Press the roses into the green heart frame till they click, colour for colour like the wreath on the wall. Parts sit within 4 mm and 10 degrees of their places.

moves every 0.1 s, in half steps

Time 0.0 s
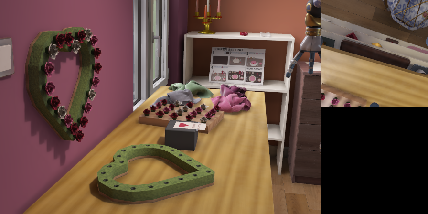C516 R646570622500600499456499410142t500418647i571541647m429541647e668475551

hold
B503501502
B509503506
B518506513
B527510519
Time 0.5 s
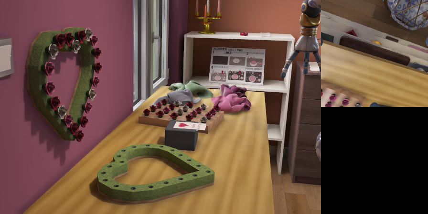C516 R639570622500600499458499409142t500418647i571541647m429541647e664475552

B535513524
B540515528
B543516531
B544517532
B543516531
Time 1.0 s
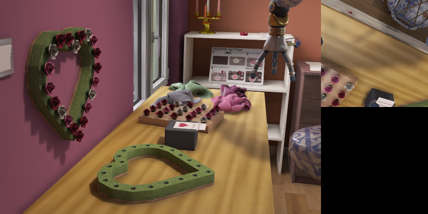C516 R606570618500600499468499405142t500418647i571541647m429541647e640475551

B540515528
B535513525
B528510520
B519507514
B510504507
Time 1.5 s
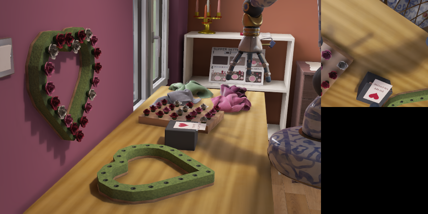C516 R584570613500600499475499403142t500418647i571541647m429541647e621475548

hold
hold
hold
hold
R499500502
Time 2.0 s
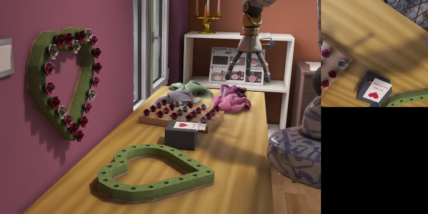C516 R584570613500600499475499403142t500418647i571541647m429541647e621475548

R498504521500502500500t500506500i495497500m505497500
R495510544501504502500t500512500i490494500m510494500
R491516566501504502500t500511500i490494500m510494500
R489518579501506502500t500509499i491495499m509495499
R488522591499506504500t500506500i491495500m509495500
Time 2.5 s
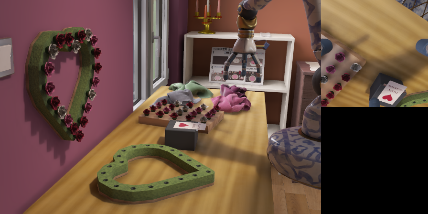C516 R582573627499600498471498404119t500432647i558533647m442533647e610479556

R486526598501508504500t500505500i490495500m510495500
R486530603501508504500t500506500i490494500m510494500
R485532601501508504500t500507500i490494500m510494500
R486532598502506506500t500508500i490494500m510494500
R486534598502508506500t500508500i490494500m510494500
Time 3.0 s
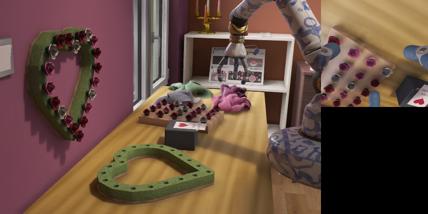C516 R578581653495600498465496406089t500442647i543525647m457525647e597491577

R486538598502508506500t500508500i490494500m510494500
R486540596503508503500t500508500i490494500m510494500
R487538586503506503500t500508500i496497500m504497500e486572569
R488534571501504504500t500510500i495497500m505497500
R492528555501504504500t500512500
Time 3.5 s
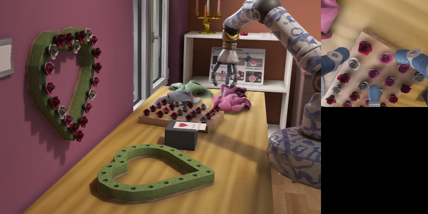C516 R575590675493600498460495408065t500456647i533519647m467519647e594510597

R493522540503504503500t500502499i496498499m504498499
R496510522t500509498i486492496m514492496
R498502507t500504500i499500500m501500500
Rt500507500i494497499m506497499
Rt500501501i506504502m494504502
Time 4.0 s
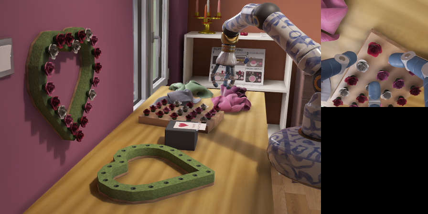C516 R574593679491600499459496409047t500465646i526515646m474515646e594515601

R498502501
R491522499
R483544499i502501500m498501500
R477562499
R475566499
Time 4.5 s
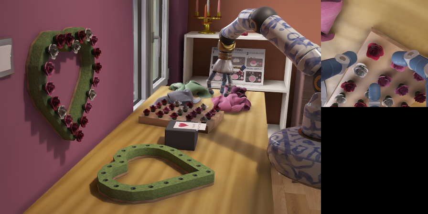C516 R570603679491600499459496409054t500465647i530518647m470518647e592518603

R483558499
R491542499
R498522501
hold
R500500500
hold
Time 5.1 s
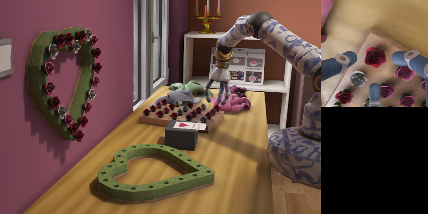C516 R568610679491600499459496409055t500465647i530518647m470518647e590523604

R500502500t500503500i498499500m502499500
R500516500t500508500i493496500m507496500
R499532498t500512500i490494500m510494500
R499534498t500502500i498499500m502499500
R500528500t500505499i493496498m507496498
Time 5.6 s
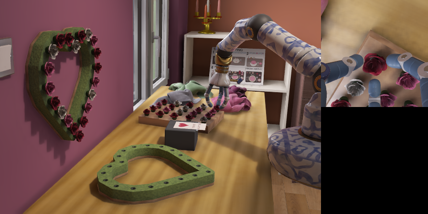C516 R568615679491600499459496409037t500474647i523514647m477514647e590525605

R500516500t500503500i497498500m503498500
R500508500t500503499i497498499m503498499
Rt500504499i496497499m504498499
Ri495497498m504497498
R500500500t500505499i494496498m506497498
R500494500
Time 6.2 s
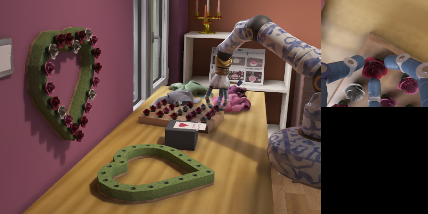C516 R568617679491600499459496409031t500476646i520512646m480512646e590526605

R500474500e496492495
R500450500t500503499i497498499m503498499e497482490
R497428497
R492416488
R473426460
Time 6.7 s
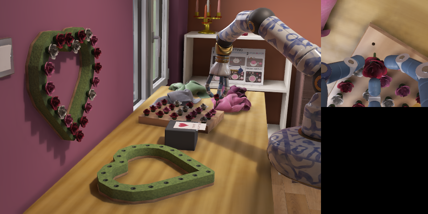C516 R567602677491600500459496409031t500476646i520512646m480512646e590519602

R454444433498500501500
R442470413498500501500t500504498i495498498m504497498
R438488406i495497498m505497498
R436498402499500502500t500505498i494497498e473456431
R436500402t500503499i496497499m504498499
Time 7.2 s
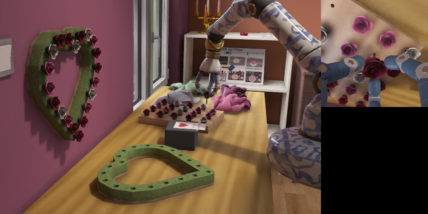C516 R553596656490600499459495409031t500477646i520512646m480512646e584505585

R436500402i497498499m503498499
R436500402498502501500
R435498403
R435498405
R436500402501500502500
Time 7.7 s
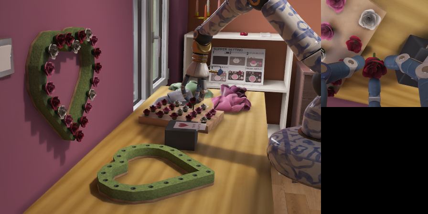C516 R535596628490599499458495409031t500476646i520512646m480512646e580497569

R436500400e486486441
R436498400e483492445
R434500401498500501500e484494448
R435500403e485496452
R436500402499500502500e485500452
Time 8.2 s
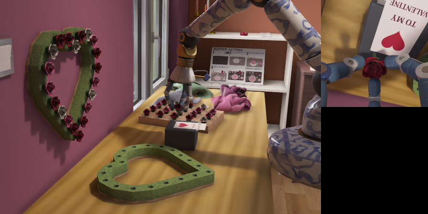C516 R518596602489599500458495409031t500476646i520512646m480512646e577494555

R436498402
R436498402499502502500
R435500403
R435500403499500502500
R436500402
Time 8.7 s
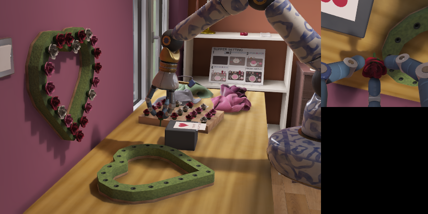C516 R501596577487599499457494410031t500476646i520512646m480512646e572496543

R436500400
R436500400499500502500t500502499m504499499e475524451
R436500402
R436500402
R437500404
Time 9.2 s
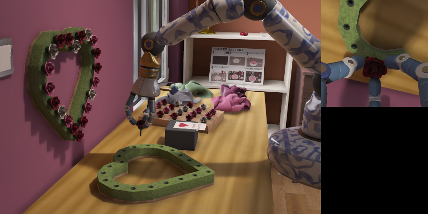C516 R485596551487599499457494410031t500476646i520512646m480512646e566503531

R436500400499502502500
R436500400
R436500402t500504499i495497498m504498498
R436502402499500502500i494496497m505497498
R439510404499500504500
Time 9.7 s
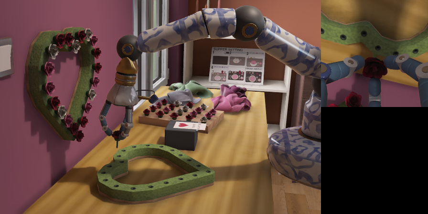C516 R468597525486599499456493410031t500476646i520512646m480512646e557516522

R444520413
R460540437
R477554467i495497498
R491548490
R498534499
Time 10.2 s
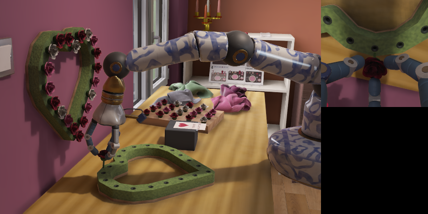C516 R461607514485599499456493410031t500476646i520512646m480512646e551533519

R500518500
hold
hold
Rt500503499i497498499m503498499
hold
R500500500
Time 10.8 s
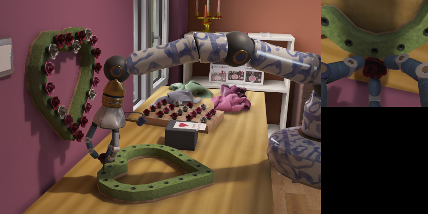C516 R461609514485599499456492410031t500476646i520512646m480512646e551533519

R501504502
R501512502e500506492
R501524502
R500524500
R500514500
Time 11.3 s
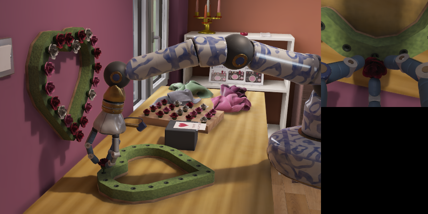C516 R461613514485599499456492410031t500476646i520512646m480512646e550535518

hold
hold
R498512501t500502499i497499499m503499499
R496520499t500501500i499500500m501500500
R496516499t500499500i501500500m499500500
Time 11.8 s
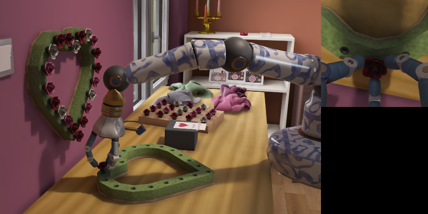C516 R460615514485599499456492410032t500476646i520512646m479512646e550537518

R498500501t500499500i501500500m499500500
R498486501t500498500i502501500m498501500
R498476499t500498500i502501500
R498482499
R500492500m499501500
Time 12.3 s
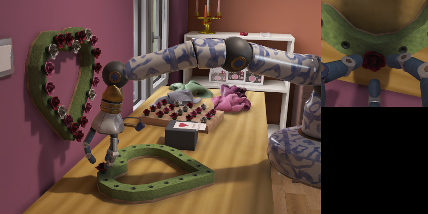C516 R460612514484599499456492410037t500473646i523513646m477513646e549537518

Rt500499500i501501500m499501500
Rt500499500i501501500m499501500
Rt500502500i499499500m502499500
R502494499t500508500i493496500m507496500
R502490499t500511500i491494500m510494500
R500490500t500510500i491494500m509494500
Rt500505498i493496497m507496497
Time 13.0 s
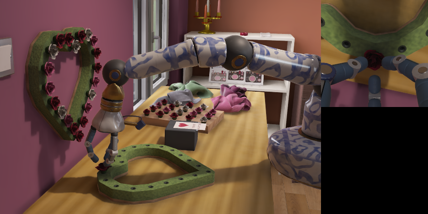C516 R460611514485599499456492410020t500482646i516509646m484509647e550536518

R501508502t500501500i499500500m501499500
R500522500t500501499i498499499m502499499
R498532501t500509497i489494495m511494495
R498538501t500507498i492496497m508496496
R496538501t500505499i495496499m504498499
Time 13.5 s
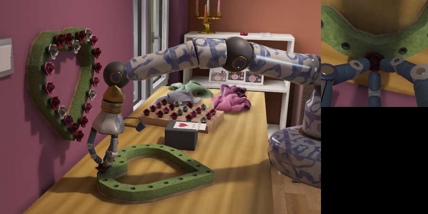C516 R460612514484599499457492410013t500485645i513509645m490506644e549537519

R496540499
hold
hold
R498510501t500502499i497497499m500500499
R501482502t500493501i505502501m492504502
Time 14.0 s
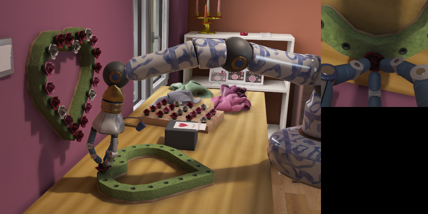C516 R460612514485599499456493410012t500485645i513509645m490506644e549537519

R509460516500504500500t500484501i514507502m483510502
R525448534498508501500t500480501i518509501m480511502
R544464560500514500500i514507501
R556486581499520498500
R566496593499524498500i503502500e536428510
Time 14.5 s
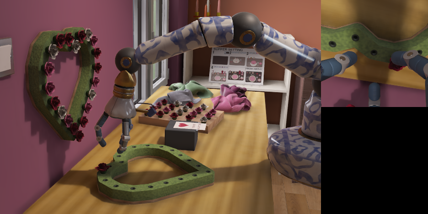C516 R470605528485599500446492416054t500465646i530517647m470517646e555521520

R569498596499524498500
R569500594501524498500
R569500594501524496500
R569502594499522496500
R567500595499522498500
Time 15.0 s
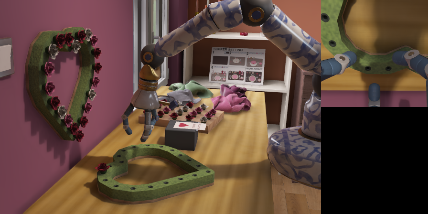C516 R488605552486599502430492429055t500464646i531518646m469517646e564506526

R567500596501524498500e521472527
R569500596501524498500e518476526
R569502594499524496500e516480531
R569500594499524496500
R569500594499524498500
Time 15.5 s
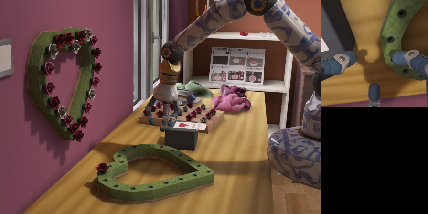C516 R505605577489599504416493446055t500464646i531518646m469517646e569500535

R569500594499524498500
R567500595501522498500
R569502594501522496500
R569502594499524498500e505500538
R569500596499524498500
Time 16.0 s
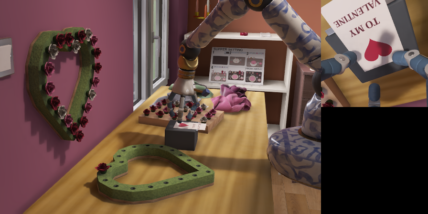C516 R523605601491599506407493465055t500464646i531518646m469517646e572497546

R569500594499524498500
R568500592499524498500
R569502594501524498500
R566502593501522498500
R561506584499520498500e498518547
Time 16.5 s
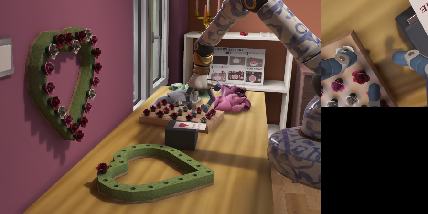C516 R541606626494600507401495485055t500464646i531518646m469517646e574498559

R551512570499518498500
R536522550499512498500
R521526529502508499500
R510518512
R501506502
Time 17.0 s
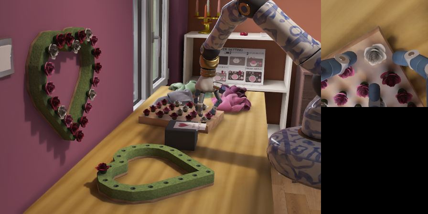C516 R547611635495600507400495493055t500464646i531518646m469517646e573503567

hold
hold
R499516498t500502500i498499500m502499500
R501532496t500508500i493496500m507496500
R501536498t500512500i490494500m510494500
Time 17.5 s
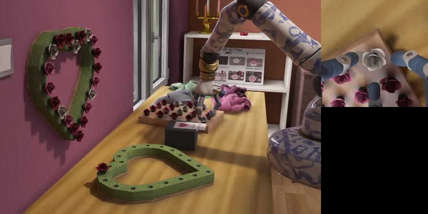C516 R547615635495600507400496493047t500469646i528516646m473515646e572504568

R502528499t500508500i493496500m507496500
R502518499t500503499i495497499m505497499
R500510500t500505498i493496497m507496497
Rt500505498i493496497m507496497
Ri494497498m506497498
R500498500
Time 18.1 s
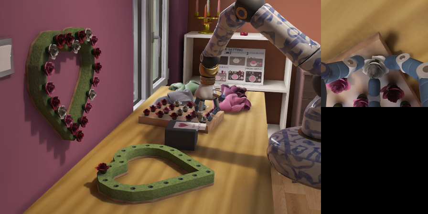C516 R547618635495600507400495493031t500476645i521512645m480511645e571506569

R500492500
R500474500
R500452500t500504499
R497430497
R493418490500498500500e517466468
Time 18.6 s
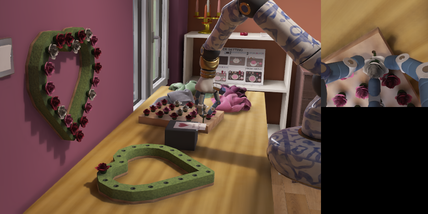C516 R547609635495600508400495493031t500476646i520512645m480511645e573502566

R476422463500492500500e515464454
R459440435500486500500e515466445
R444466415500482500500e511474442
R440488406500480500500e504484446
R436498402498478501500e501488449
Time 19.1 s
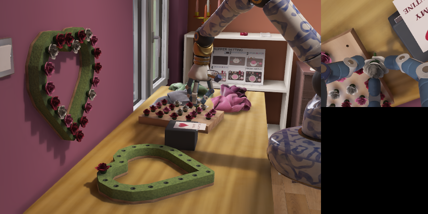C516 R537596618493600507402495481031t500476646i520512645m480511645e577494553

R438500402498478501500
R438500402501480502500
R438500402501480502500
R438500402500480500500
R437500404498480501500
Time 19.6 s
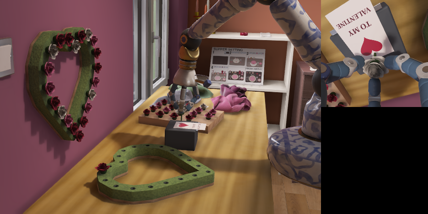C516 R521596592492599506407495463031t500476646i520512645m480511645e577492541

R439500404499478502500e491508459
R439500404501478502500
R438500402501480502500
R438498402499480502500
R438500402499480502500
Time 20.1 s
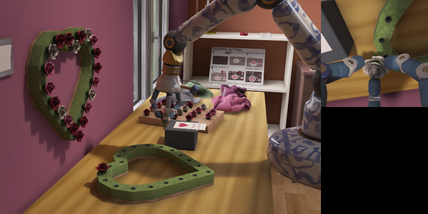C516 R505596567490599505416494446031t500476646i520512645m480511645e574495530

R439500404501478502500
R439500404501478502500i496496499m504497499
R439500404499480502500e478530463
R439500404499480502500
R438500402501478502500
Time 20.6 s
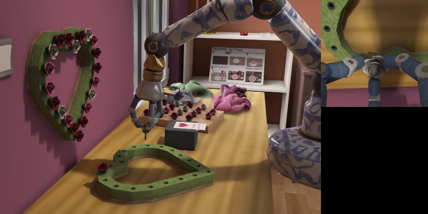C516 R489596541488599503428493431031t500476646i521511646m480511646e568502521

R438500402501478502500
R439500404499480502500
R439500404499480502500
R439502404499480502500i495498498
R442508407501480502500
